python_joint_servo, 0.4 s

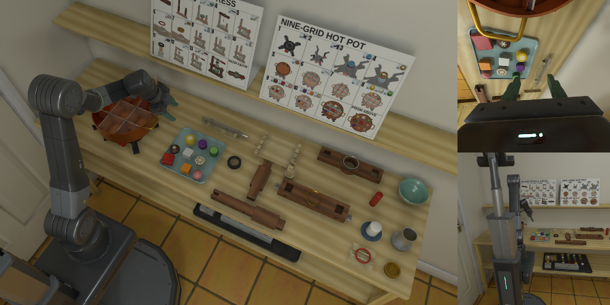R joints -10 35 90 -32 43 -77, 622 -38 201, 31 -31 -90, 92 35 20, 56. Torso joints 441. Base. Camera -96 -641 1336, 48 24 -85, 44 -90 0
arm.servo_j([-0.175, 0.607, 1.579, -0.551, 0.758, -1.349])
arm.gripper.move(0.056)
torso.move(0.441)
base.move(0.000, 0.000, 0.000)

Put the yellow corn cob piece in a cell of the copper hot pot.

arm.servo_j([-0.047, 0.842, 1.334, -0.230, 0.967, -1.238])
